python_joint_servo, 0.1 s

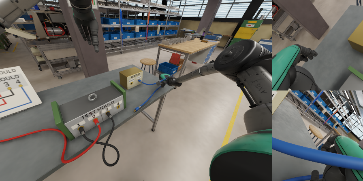R joints -61 141 10 71 163 23 -19, 686 -483 878, 44 -17 -88, 87 -15 47, 22, tips 17 21 106, 17 73 108, 6 43 74, -10 41 66, -21 39 60. L joints 109 4 -62 59 55 -97 47, 613 -20 1209, 0 0 -100, -100 0 0, 96, tips 15 12 123, 21 -106 124, 4 -106 125, -13 -107 122, -28 -104 102. Torso joints 248. Base. Camera 138 -31 1312, 73 -29 -62, -34 -94 4
right.servo_j([-1.061, 2.453, 0.172, 1.241, 2.850, 0.394, -0.334])
right.gripper.move(0.022)
right.move_thumb(0.017, 0.021, 0.106)
right.move_index(0.017, 0.073, 0.108)
right.move_middle(0.006, 0.043, 0.074)
right.move_ring(-0.010, 0.041, 0.066)
right.move_little(-0.021, 0.039, 0.060)
left.servo_j([1.897, 0.073, -1.082, 1.036, 0.961, -1.697, 0.813])
left.gripper.move(0.096)
left.move_thumb(0.015, 0.012, 0.123)
left.move_index(0.021, -0.106, 0.124)
left.move_middle(0.004, -0.106, 0.125)
left.move_ring(-0.013, -0.107, 0.122)
left.move_little(-0.028, -0.104, 0.102)
torso.move(0.248)
base.move(0.000, 0.000, 0.000)

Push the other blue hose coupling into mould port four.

right.servo_j([-0.926, 2.483, 0.040, 1.397, 2.862, 0.452, -0.292])
right.move_index(0.016, 0.074, 0.108)
left.servo_j([1.889, 0.072, -1.074, 1.039, 0.951, -1.700, 0.812])
torso.move(0.249)
